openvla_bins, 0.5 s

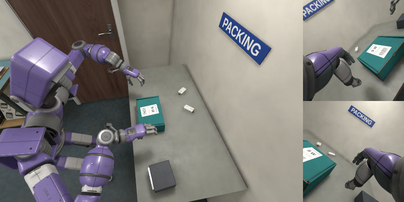R -22 170 724, 51 39 77, 79 -56 -24, 70, tips 15 4 124, 21 89 125, 4 90 125, -13 90 122. L -101 -116 949, 21 64 74, -95 -4 30, 60, tips 15 -9 124, 21 -84 126, 4 -84 126, -13 -85 122. Base. Camera 848, -4 -62 -78

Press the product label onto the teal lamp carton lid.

done
